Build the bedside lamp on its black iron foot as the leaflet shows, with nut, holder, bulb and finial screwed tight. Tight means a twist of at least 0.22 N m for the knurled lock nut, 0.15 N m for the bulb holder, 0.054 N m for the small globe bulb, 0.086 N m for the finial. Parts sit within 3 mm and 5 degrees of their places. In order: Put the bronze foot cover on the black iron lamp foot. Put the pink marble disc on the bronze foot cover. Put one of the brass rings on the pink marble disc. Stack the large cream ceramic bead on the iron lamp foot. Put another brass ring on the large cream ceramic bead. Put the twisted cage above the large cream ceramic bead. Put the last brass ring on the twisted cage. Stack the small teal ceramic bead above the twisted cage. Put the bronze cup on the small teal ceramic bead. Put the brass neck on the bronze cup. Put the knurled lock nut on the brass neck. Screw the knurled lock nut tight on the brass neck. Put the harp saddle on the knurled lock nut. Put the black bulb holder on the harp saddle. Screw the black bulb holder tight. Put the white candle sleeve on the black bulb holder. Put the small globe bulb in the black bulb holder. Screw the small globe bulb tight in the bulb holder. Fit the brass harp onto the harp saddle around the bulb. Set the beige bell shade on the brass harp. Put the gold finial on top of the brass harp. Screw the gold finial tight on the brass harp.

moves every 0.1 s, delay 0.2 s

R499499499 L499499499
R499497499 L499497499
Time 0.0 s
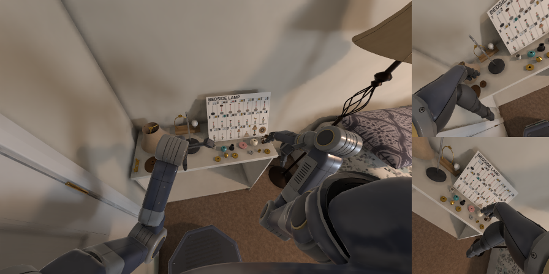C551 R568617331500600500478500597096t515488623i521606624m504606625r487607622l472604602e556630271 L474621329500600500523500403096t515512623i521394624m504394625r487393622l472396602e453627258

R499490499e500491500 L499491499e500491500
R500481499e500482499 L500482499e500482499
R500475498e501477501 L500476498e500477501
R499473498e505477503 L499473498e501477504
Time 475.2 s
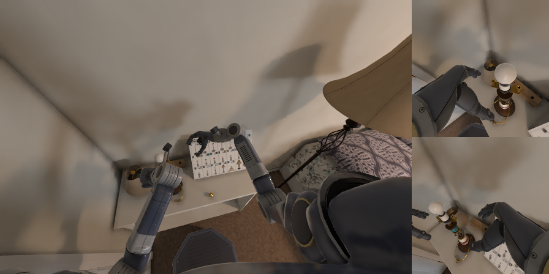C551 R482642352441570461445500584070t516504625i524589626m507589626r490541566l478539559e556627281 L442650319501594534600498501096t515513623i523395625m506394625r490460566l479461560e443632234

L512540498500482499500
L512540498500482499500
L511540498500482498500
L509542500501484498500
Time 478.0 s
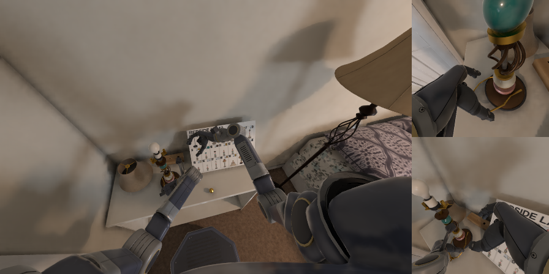C551 R482642352440571461446500584070t516504625i524589626m507589626r490541566l478539559e556627281 L450693321487594530587496550096t515513623i523395625m506394625r490460566l479461560e450630250

hold
L498506501
L496513503
L496514503
L497513503
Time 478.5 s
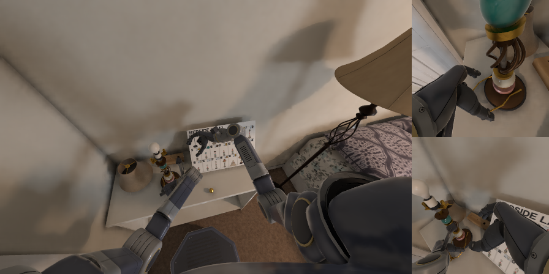C551 R482642352440571461446500584070t516504625i524589626m507589626r490541566l478539559e556627281 L450694321487594530587496550096t515513623i523395625m506394625r490460566l479461560e450630251

L497512503
L498510503
L499506501
hold
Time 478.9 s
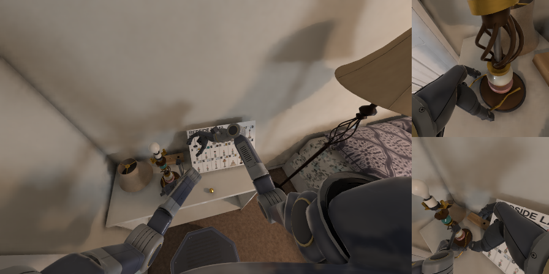C551 R482642352441571461446500584070t516504625i524589626m507589626r490541566l478539559e556627281 L448701323487594530587496550096t515513623i523395625m506394625r490460566l479461560e451629254

L499500499
L499500499
hold
hold
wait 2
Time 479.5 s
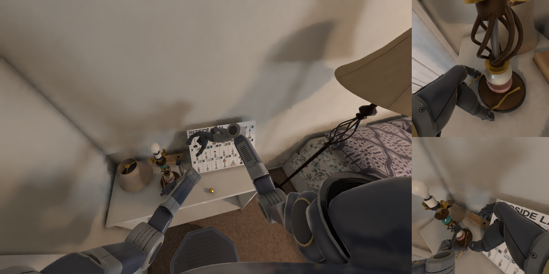C551 R482642352440571461446500584070t516504625i524589626m507589626r490541566l478539559e556627281 L448702324487594530587496550096t515513623i523395625m506394625r490460566l479461560e451628255

Lt500489502i500505501m500505500
Li500505501
Lt500490501m500505500
Lt500497501i500498499m500505500
Lm500505500
Lm500505500
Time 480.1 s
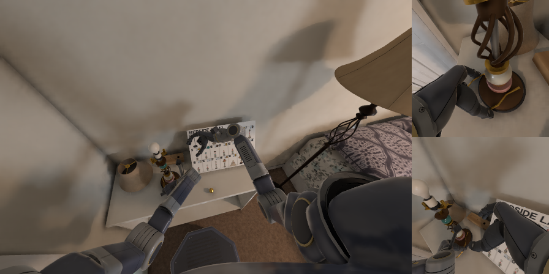C551 R482642352440571461446500584070t516504625i524589626m507589626r490541566l478539559e556627281 L448702324487594530587496550094t515507623i523398625m506399625r490460566l479461560e451628255

Lt500495501m501500500
Lt500489502i500501500m500501500l500500499
Lt500485503i500503501m500504500r500500497l500500497
Lt500484502i500504501m500506500
L500499499t500485502r500500497l501500497
L500495498i500505501r500500497l501499497
L502490495
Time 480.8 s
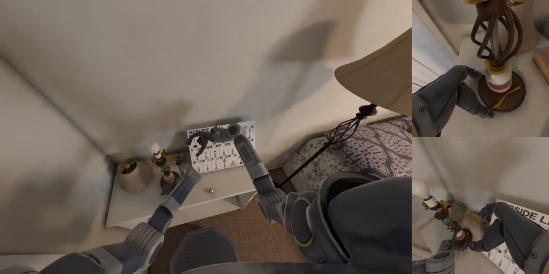C551 R482642352440571461446500584070t516504625i524589626m507589626r490541566l478539559e556627281 L448702324487594530587496550093t515507624i523398626m506402625r491460564l479461558e451628255

L506488488r500500497l500500498
L510489480r500500497l500500498
L513489477
L514489476
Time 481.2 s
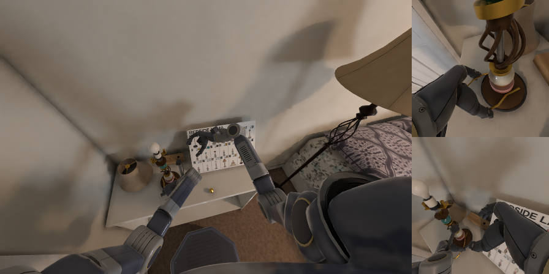C551 R482642352441571461446500584070t516504625i524589626m507589626r490541566l478539559e556627281 L450699321487594530587496550092t515507624i524399626m506402625r491460561l479460555e450629252

L513490478t502485502r499499498l500499498
L510492481
L506496489
L502499496r500498499l500499499
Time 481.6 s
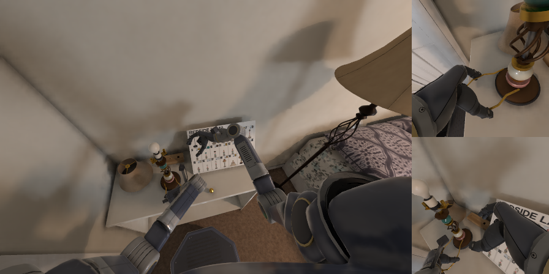C551 R482642352440570461446500584070t516504625i524589626m507589626r490541566l478539559e556627281 L455695313487594530587496550092t514507624i524399626m506403625r491460558l479460553e448631245

hold
L500499499
hold
hold
L500498498500501500500
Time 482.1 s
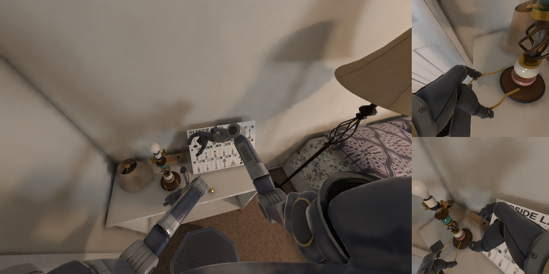C551 R482642352440571461446500584070t516504625i524589626m507589626r490541566l478539559e556627281 L457693309487594530587496550092t515507624i524399626m506403625r490458556l478458551e448631243

L500494496499506499500
L499489494497512499500
L499486493496516499500
L499485493496517498500
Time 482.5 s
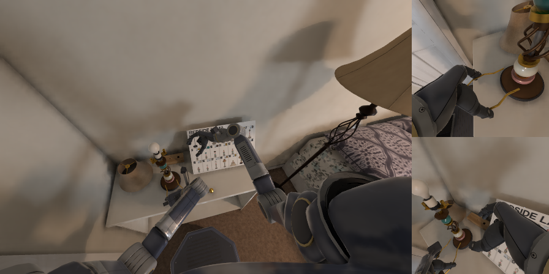C551 R482642352440570461446500584070t516504625i524589626m507589626r490541566l478539559e556627281 L457692308490595530590496544092t515507624i524399626m506403625r490458556l478458551e447632241

L497485494495517498500
L495486495493517499500
L494487495492517500500
L494487495492517500500
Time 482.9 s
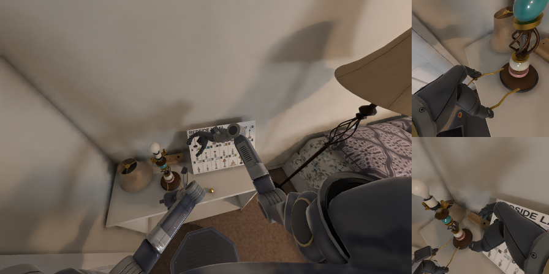C551 R482642352440570461446500584070t516504625i524589626m507589626r490541566l478539559e556627282 L457685305499597524598496520092t515507624i524399626m506403625r490458556l478458551e443632234

L494487496492516500500
L494488496491516501500
L495488496491516502500
L495487496492516502500
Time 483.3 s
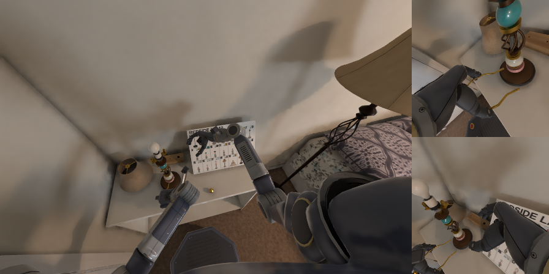C551 R482642352440571461446500584070t516504625i524589626m507589626r490541566l478539559e556627282 L455680303504599511600497495092t515507624i524399626m506403625r490458556l478458551e441632229

L495487496492516502500
L495488496492516503500
L495488495492517504500
L495487495493517504500
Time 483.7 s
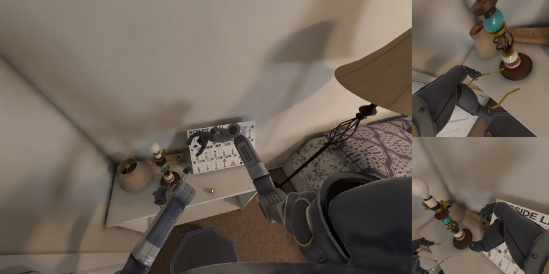C551 R482642352440571461446500584070t516504625i524589626m507589626r490541566l478539559e556627282 L452675302502600498596497473092t515507624i524399626m506403625r490458556l478458551e440632226

L496487495493516504500
L496487496493516505500
L497487496493516506500
L497487497493516506500
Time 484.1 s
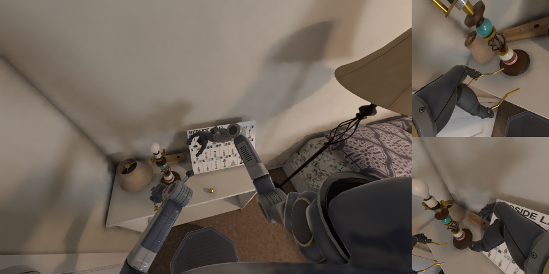C551 R482642352441571461446500584070t516504625i524589626m507589626r490541566l478539559e557627282 L450669299493599486585498448092t515507624i524399626m506403625r490458556l478458551e440632224

L498487498493516506500
L498485499494516506500
L499484499494516507500
L500485500495516508500
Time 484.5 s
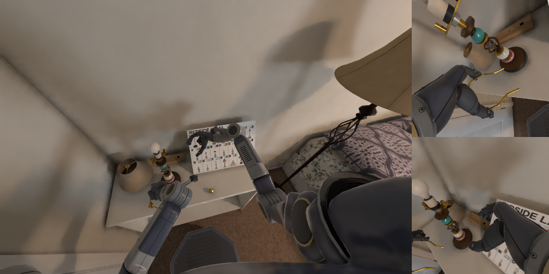C551 R482642352440571461446500584070t516504625i524589626m507589626r490541566l478539559e556627282 L448664298482596479572499430092t515507624i524399626m506403625r490458556l478458551e439632223

L500484501495516508500
L501483501495516508500
L502483502496516508500
L502482504496515509500
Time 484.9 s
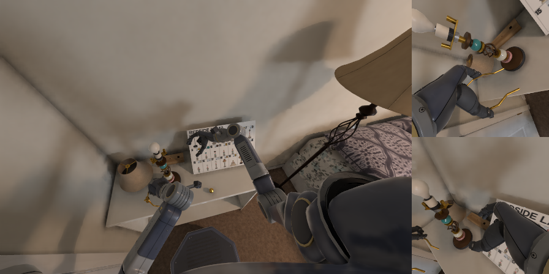C551 R482642352441571461446500584070t516504625i524589626m507589626r490541566l478539559e556627282 L447656299464591478550499413092t516507624i524399626m506403625r490458556l478458551e439632223

L502481505497515509500
L503481505497516510500
L504481505497516510500
L505480507498515510500
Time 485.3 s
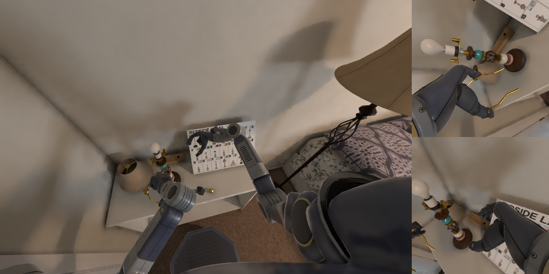C551 R482642352441571461446500584070t516504625i524589626m507589626r490541566l478539559e556627282 L448649301449584483531499405092t516507624i524399626m506403625r490458556l478458551e439632225

L505479508499515510500
L505478509499515510500
L506478509500515510500
L506478510501515511500
